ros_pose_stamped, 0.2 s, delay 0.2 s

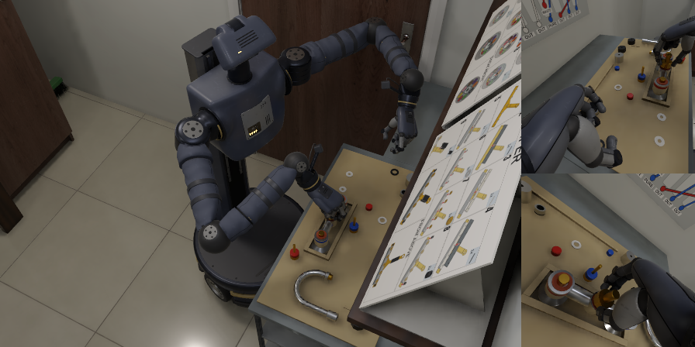R 482 -43 93, 0 3 -100, 96 27 1, 24, tips 14 27 124, 24 66 125, 6 66 125, -10 43 55, -22 42 51. L 456 252 140, -23 -44 -87, -88 47 0, 25, tips 16 -19 106, 16 -75 108, 6 -43 74, -10 -40 66, -21 -39 59. Base. Camera 1143 -833 1556, -49 40 -77, 69 73 -7
right_pose: {position: {x: 0.4823, y: -0.0426, z: 0.0928}, orientation: {x: -0.603, y: -0.797, z: -0.013, w: 0.007}}
right_gripper: {position: 0.0240}
right_thumb: {thumb_x: 0.0144, thumb_y: 0.0271, thumb_z: 0.1241}
right_index: {index_x: 0.0237, index_y: 0.0663, index_z: 0.1252}
right_middle: {middle_x: 0.0057, middle_y: 0.0657, middle_z: 0.1252}
right_ring: {ring_x: -0.0100, ring_y: 0.0433, ring_z: 0.0554}
right_little: {little_x: -0.0217, little_y: 0.0415, little_z: 0.0507}
left_pose: {position: {x: 0.4565, y: 0.2520, z: 0.1399}, orientation: {x: 0.497, y: -0.829, z: 0.133, w: 0.221}}
left_gripper: {position: 0.0249}
left_thumb: {thumb_x: 0.0160, thumb_y: -0.0190, thumb_z: 0.1065}
left_index: {index_x: 0.0164, index_y: -0.0746, index_z: 0.1076}
left_middle: {middle_x: 0.0064, middle_y: -0.0432, middle_z: 0.0742}
left_ring: {ring_x: -0.0097, ring_y: -0.0399, ring_z: 0.0662}
left_little: {little_x: -0.0212, little_y: -0.0386, little_z: 0.0593}
base: {forward: 0.0000, left: 0.0000, turn_left: 0.000}

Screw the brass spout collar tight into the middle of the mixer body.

right_pose: {position: {x: 0.4817, y: -0.0415, z: 0.0917}, orientation: {x: -0.887, y: -0.462, z: -0.006, w: 0.003}}
right_gripper: {position: 0.0091}
right_thumb: {thumb_x: 0.0166, thumb_y: 0.0429, thumb_z: 0.1200}
right_index: {index_x: 0.0225, index_y: 0.0583, index_z: 0.1231}
right_middle: {middle_x: 0.0057, middle_y: 0.0574, middle_z: 0.1222}
right_ring: {ring_x: -0.0102, ring_y: 0.0436, ring_z: 0.0552}
right_little: {little_x: -0.0213, little_y: 0.0415, little_z: 0.0508}
left_pose: {position: {x: 0.4564, y: 0.2520, z: 0.1402}, orientation: {x: 0.497, y: -0.829, z: 0.133, w: 0.221}}
left_gripper: {position: 0.0252}
left_thumb: {thumb_x: 0.0162, thumb_y: -0.0188, thumb_z: 0.1063}
left_index: {index_x: 0.0162, index_y: -0.0748, index_z: 0.1076}
left_middle: {middle_x: 0.0064, middle_y: -0.0431, middle_z: 0.0736}
left_ring: {ring_x: -0.0098, ring_y: -0.0400, ring_z: 0.0657}
left_little: {little_x: -0.0209, little_y: -0.0386, little_z: 0.0593}
